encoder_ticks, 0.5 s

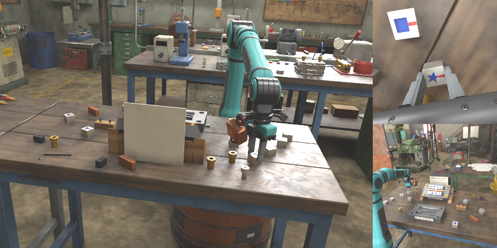R joints -21 1 106 0 73 60, 617 218 32, 0 0 -100, 62 79 0, 35. Base. Camera 1651 324 524, -88 -31 -36, -35 94 5
1804,2061,3250,2045,2880,2728,35,0,0,2048

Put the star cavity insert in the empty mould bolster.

1818,2030,3241,2049,2917,2735,25,0,0,2048
